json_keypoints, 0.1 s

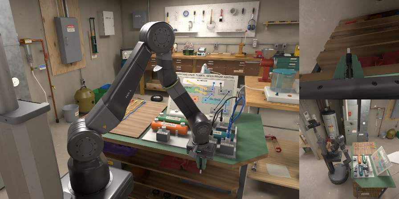R 351 -371 860, 20 -5 -98, 9 100 -3, 12. Base. Camera -433 -467 1445, 86 37 -33, 39 -92 -2
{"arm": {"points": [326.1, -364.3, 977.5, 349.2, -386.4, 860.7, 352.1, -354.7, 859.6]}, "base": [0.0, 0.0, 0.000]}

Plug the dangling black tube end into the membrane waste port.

{"arm": {"points": [325.1, -363.8, 1007.8, 348.9, -380.2, 890.9, 350.7, -360.2, 890.2]}, "base": [0.0, -0.1, 0.000]}
